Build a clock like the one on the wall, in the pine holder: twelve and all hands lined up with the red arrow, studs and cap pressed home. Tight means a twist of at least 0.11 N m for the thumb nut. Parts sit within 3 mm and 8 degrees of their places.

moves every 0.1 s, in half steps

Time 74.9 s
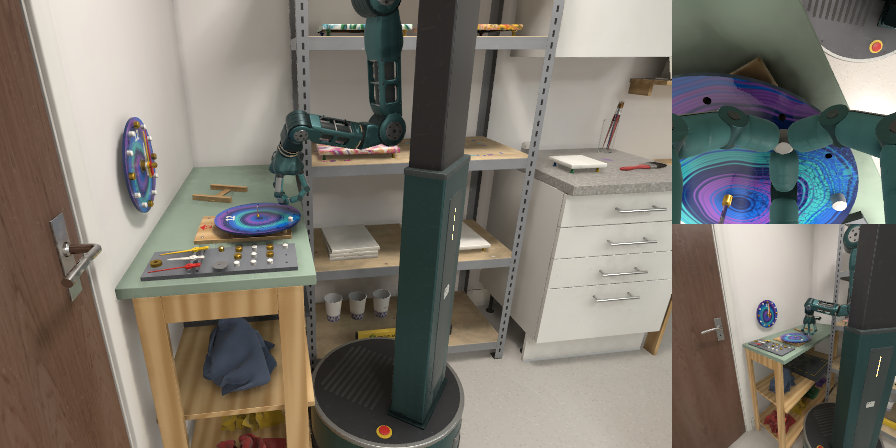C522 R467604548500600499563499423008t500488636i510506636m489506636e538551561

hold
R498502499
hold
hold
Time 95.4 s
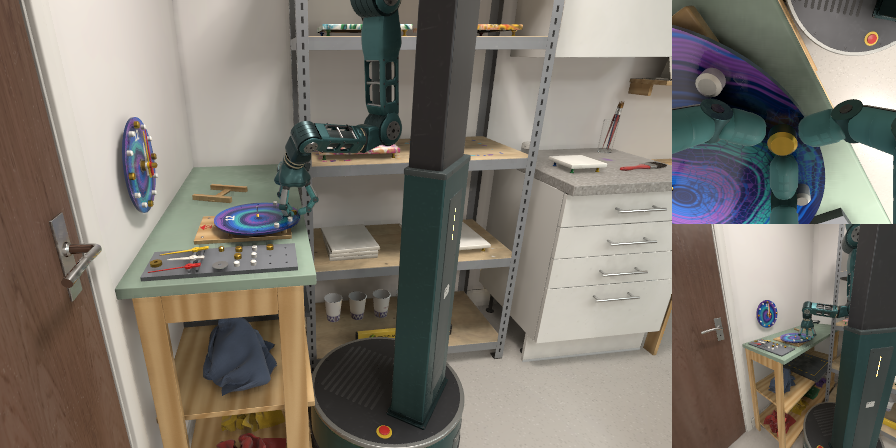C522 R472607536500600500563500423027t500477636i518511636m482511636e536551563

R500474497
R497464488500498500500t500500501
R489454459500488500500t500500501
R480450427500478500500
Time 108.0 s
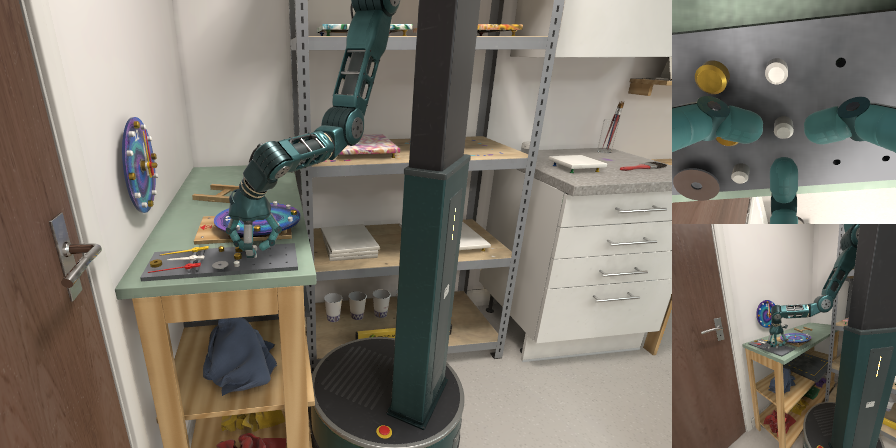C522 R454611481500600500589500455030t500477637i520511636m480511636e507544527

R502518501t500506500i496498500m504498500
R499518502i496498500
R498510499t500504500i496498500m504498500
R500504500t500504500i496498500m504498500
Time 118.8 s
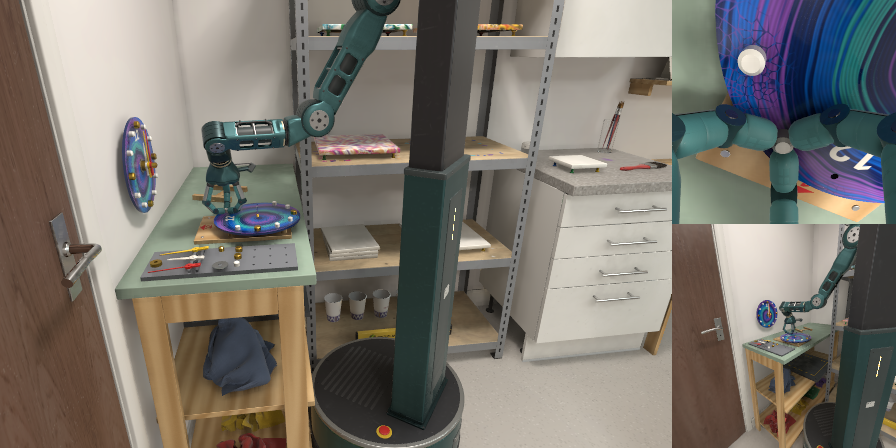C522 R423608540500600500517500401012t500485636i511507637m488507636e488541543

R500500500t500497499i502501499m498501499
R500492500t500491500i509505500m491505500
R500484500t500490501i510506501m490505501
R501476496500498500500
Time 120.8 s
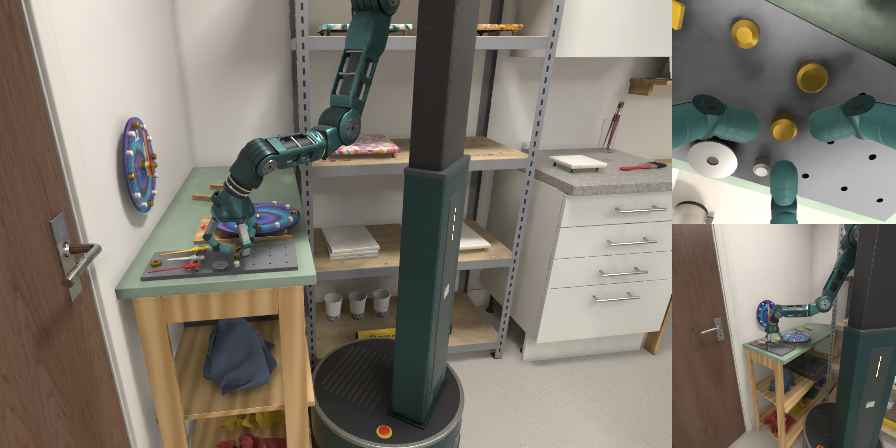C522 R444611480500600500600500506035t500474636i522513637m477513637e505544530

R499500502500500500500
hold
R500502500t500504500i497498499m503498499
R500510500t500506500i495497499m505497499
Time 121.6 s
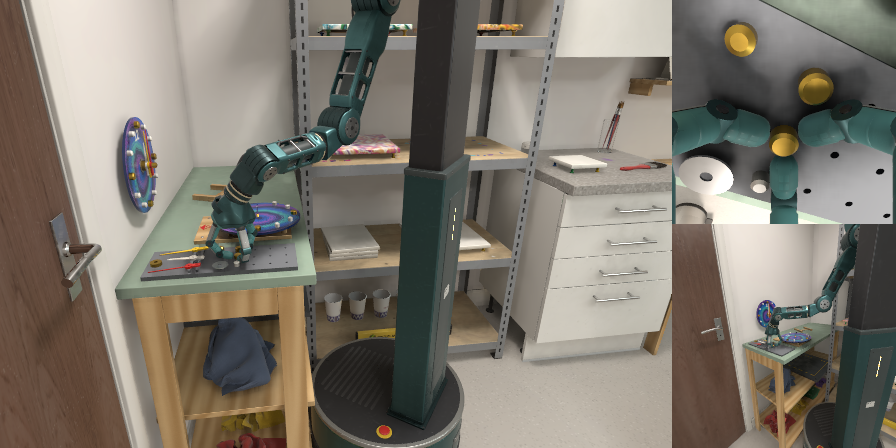C522 R444614480500600500600500506021t500481636i516509636m484509636e504544530

Rt500503500i496498500m504498500
Rt500504500i496498500m504498500
Rt500504500i496497500m504497500
Rt500500499i498499498m502499498
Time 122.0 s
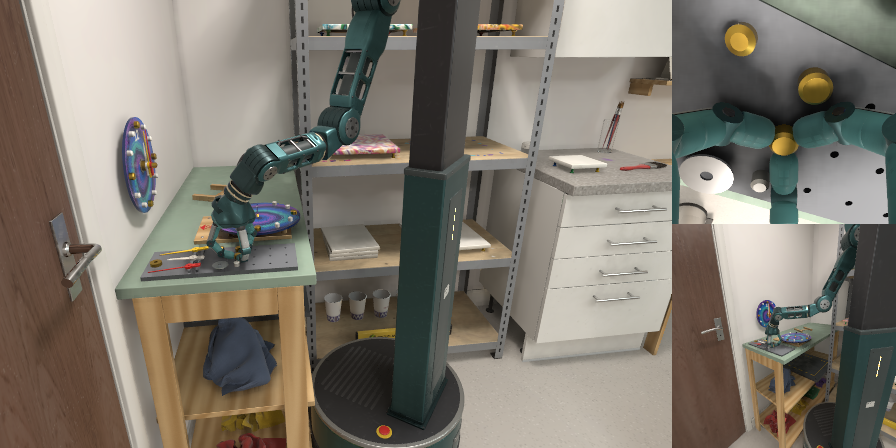C522 R444614480500600500600500506015t500484637i513508637m486508637e505544530

R500500500t500503497i494497495m506497495
R500488500t500506495i491495492m509495492
R498470503t500507495i490494493m510494493
R490454523500504500500t500506496i491495494
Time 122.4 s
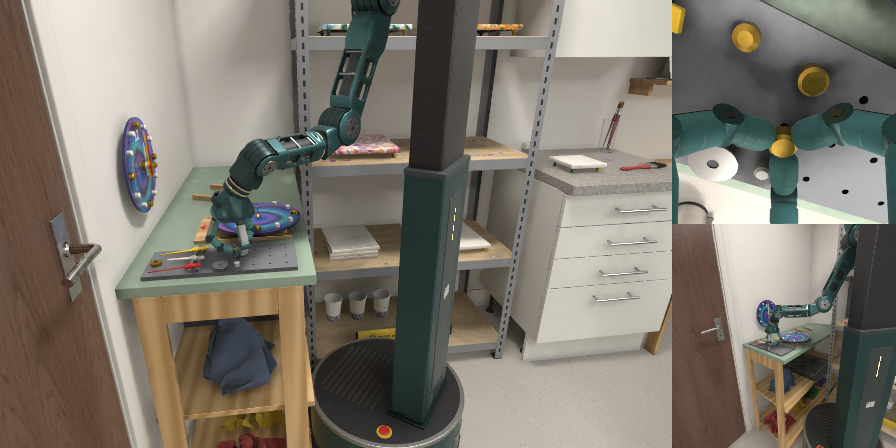C522 R444610481500600500600500505013t500485635i512507635m487507635e505545530

R480450545500512500500
R469454570500518500500
R459462587500522500500
R456474594500524500500
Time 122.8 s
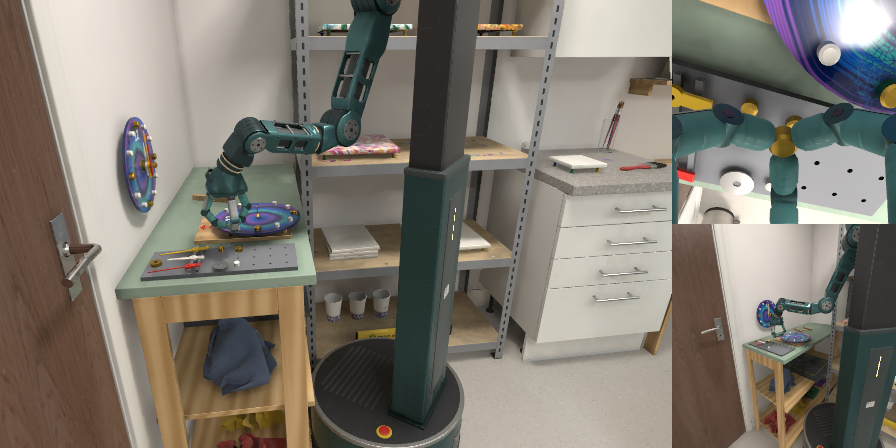C522 R436600497500600499600500491013t500485635i513507635m487507636e505546537

R454482596500524500500
R455492599500524500500
R456500597503524500500
R458508588503524500500
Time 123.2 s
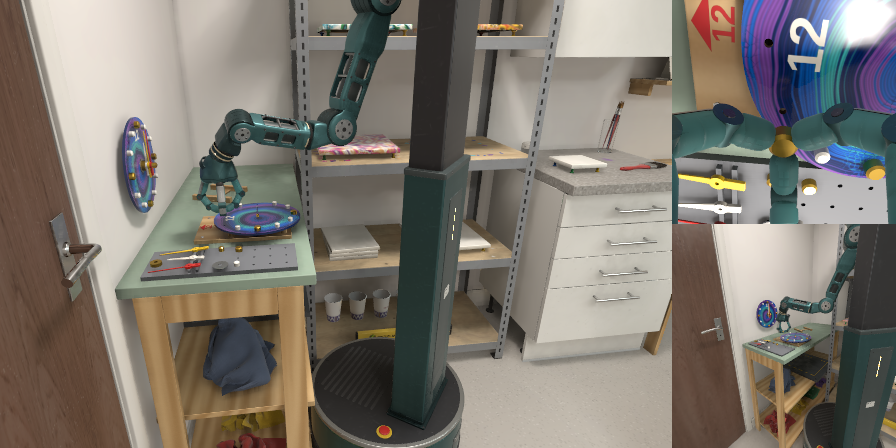C522 R428599516500600499597500475013t500485635i513507635m487507636e503547543

R462514577502520501500
R477522550502512501500
R491524521502506501500
R496514505
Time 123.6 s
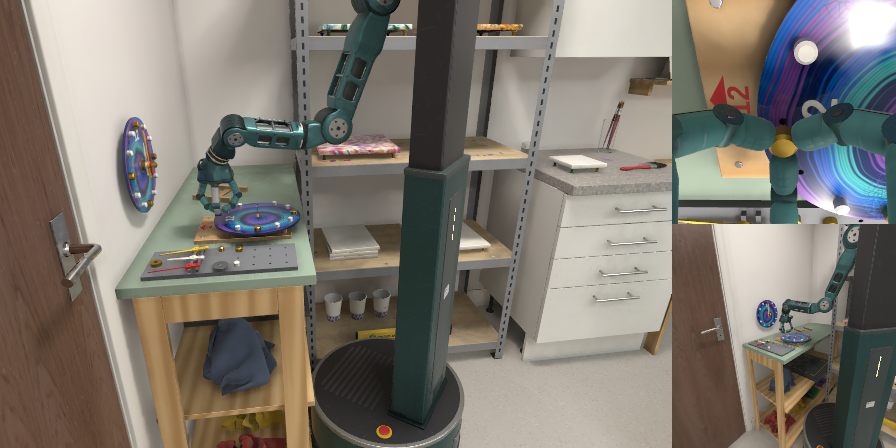C522 R422604527500600500594500465013t500485635i513507635m487507636e500547545

R500504500
hold
hold
R500508500
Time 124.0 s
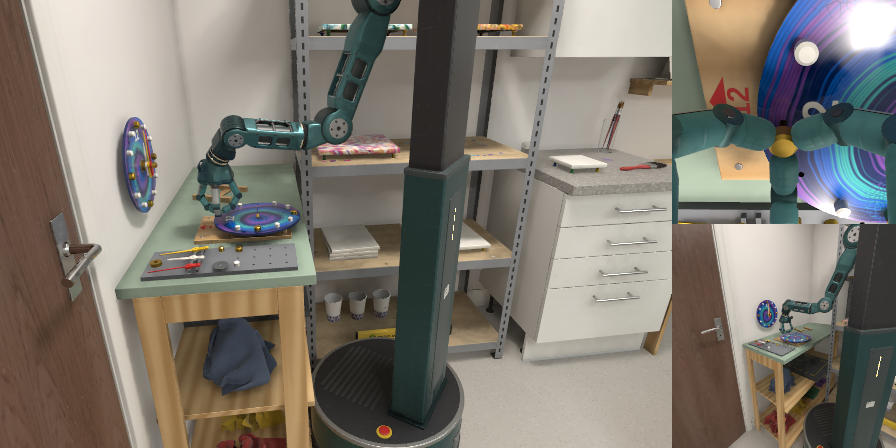C522 R422604527500600500594500465013t500485635i513507635m487507636e500547545

R500516500
R501516498498500499500
R501512498
R500508500
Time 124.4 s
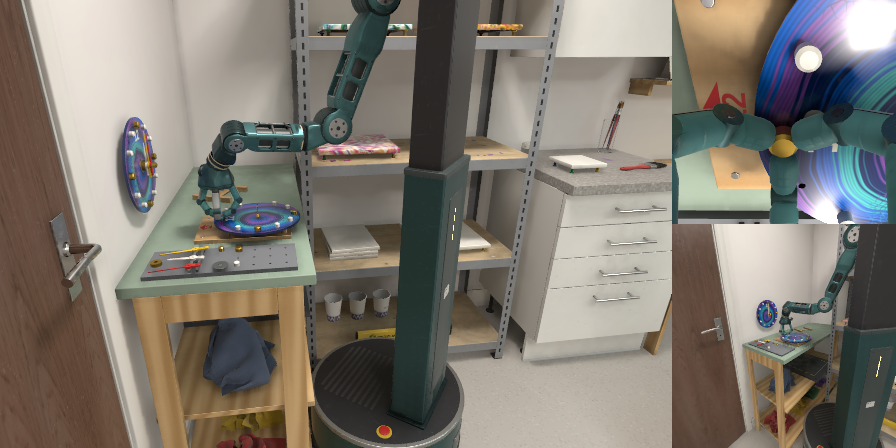C522 R422607527500600500594500465013t500485635i513507635m487507636e500547545

hold
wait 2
Rt500503498i495497497m505497497
Rt500500499i499500500m501500500
R500502500t500499500i501500500m499500500
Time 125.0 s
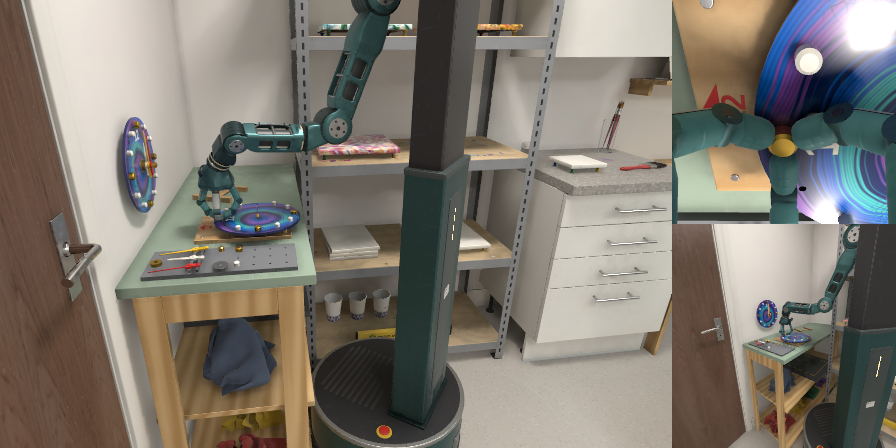C522 R422608527500600500594500465014t500484635i513507636m487508636e500547545

Rt500498500i502501500m499501500
Rt500498500m498501500
R500498500t500497500i503501500m498501500
R500492500t500492500i508504500m492505500
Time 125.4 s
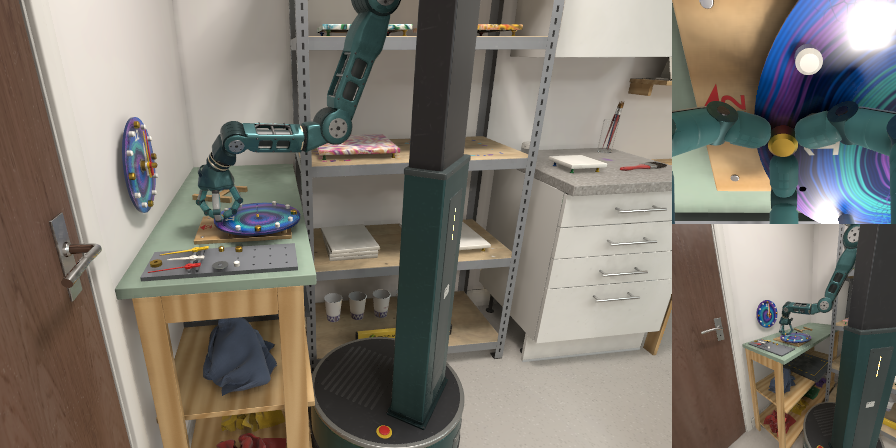C522 R422608527500600500594500465019t500482635i515508636m485509636e500547545

R500484500
R501476498t500495501
R504472491
R519474465500502500500i501501501
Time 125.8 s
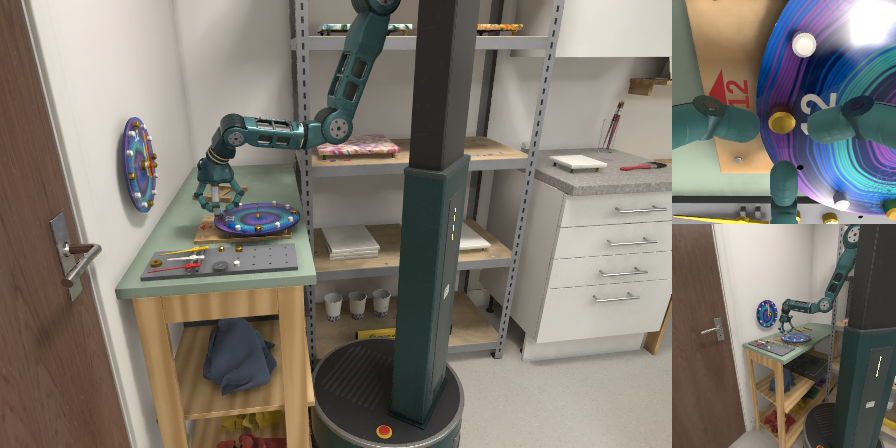C522 R423603526500600500594500465034t500475636i522512636m478513636e500547545

R536478437500506500500
R545486418500508500500
R549496409500508500500
R550510408501506498500
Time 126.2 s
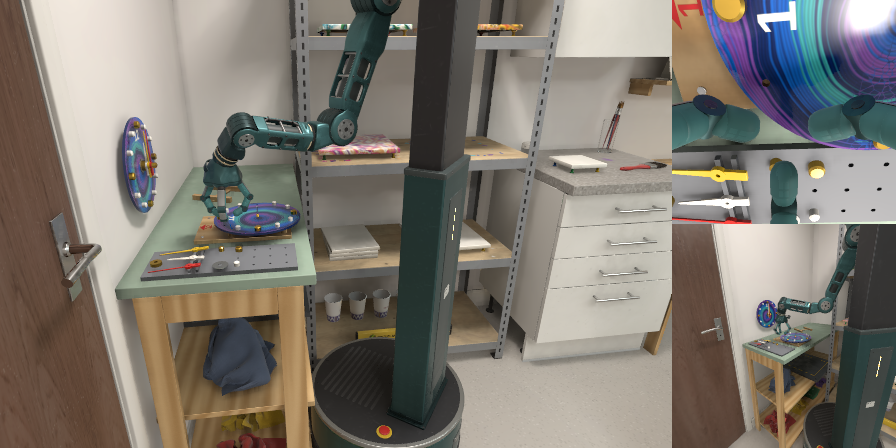C522 R433600507499600500591500459035t500475637i522513637m478513636e503546540

R551522410501506498500
R545532418500508500500
R537538432
R522536459498502499500
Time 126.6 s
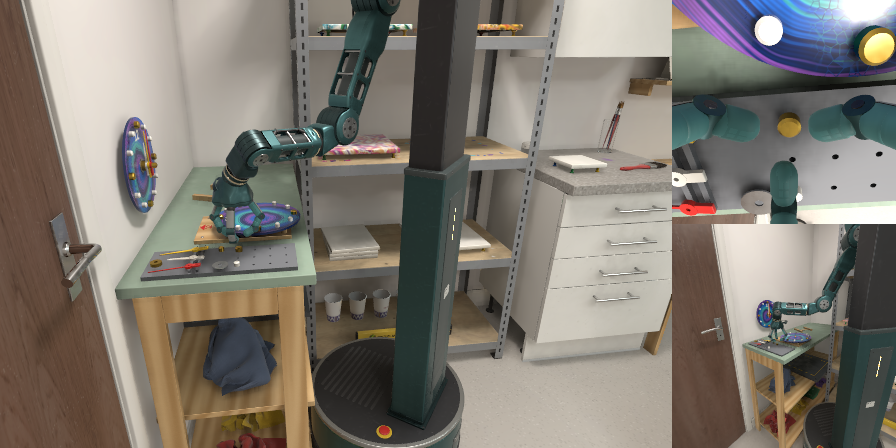C522 R442608491500600501590501456035t500475637i522513637m478513636e504544531

R509530484498502499500
R502518497
R500506500
hold
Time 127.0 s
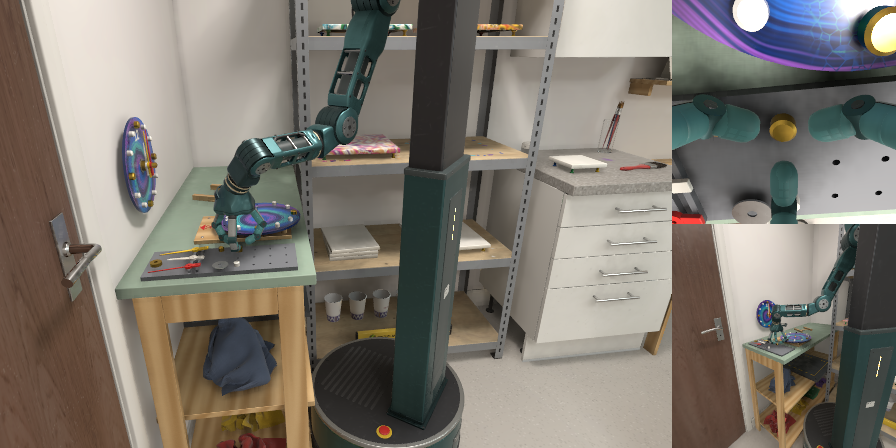C522 R443611490500600500589500455035t500475637i522513637m478513636e503544530

hold
R500510500t500503500i497498500m502499500
R500518500t500505500i495497500m504498500
R497516500t500505500
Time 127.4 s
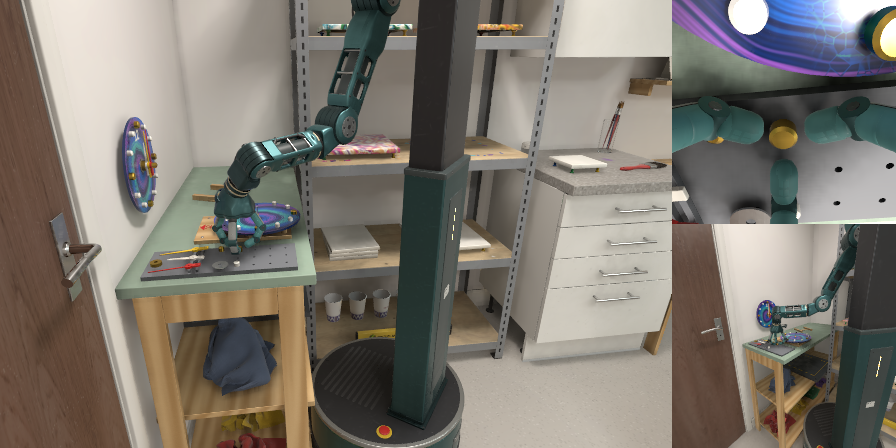C522 R443613490500600500589500455029t500478637i519511637m480512636e503544529

R497512500t500504500i495497500m504498500
Rt500503500i495497500m504498500
Rt500503500i495497500m504498500
Rt500503500i495497500m504498500
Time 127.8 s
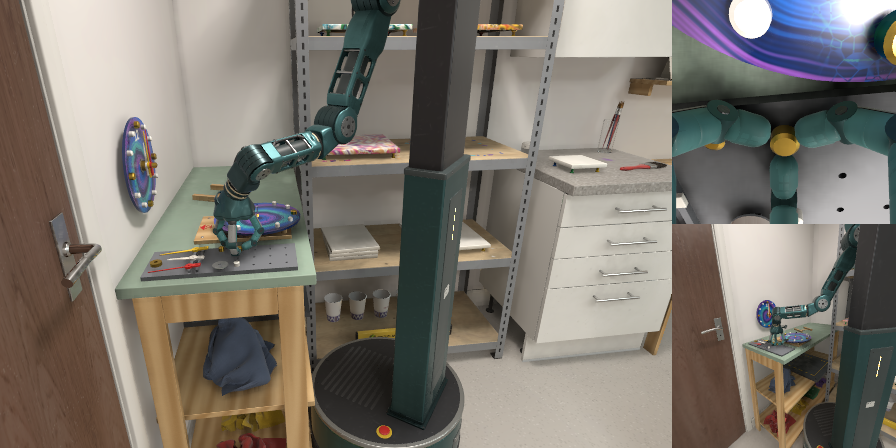C522 R442614490500600500589500455019t500482637i514508637m484509636e502543529

Rt500504500i498499500m504498501
Rt500504500i500500499m504498500
R500498500t500504500m500500499
R500484500t500501498i495497497m504498497
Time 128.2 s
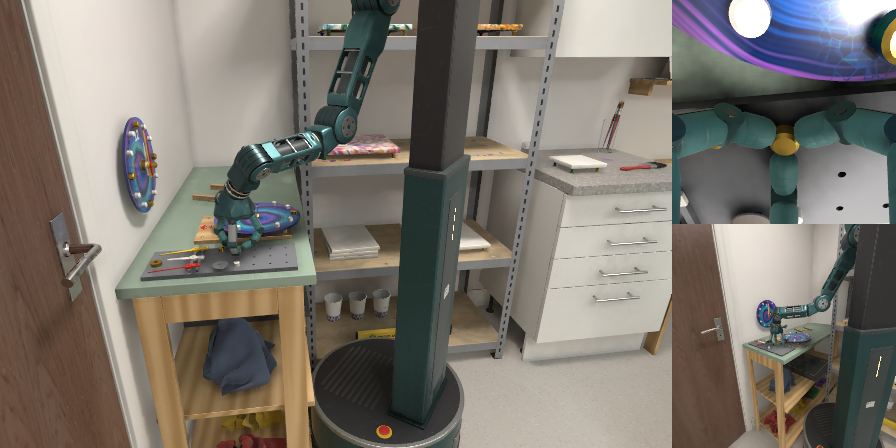C522 R443614490500600500589500455015t500485637i514508637m485508637e502543529

R501466506500502500500t500503496i491495495m507496495
R501450528500510500500t500503496i490495494m508496495
R500440556500522500500t500504497i492496495
R499440580500532500500m508496495
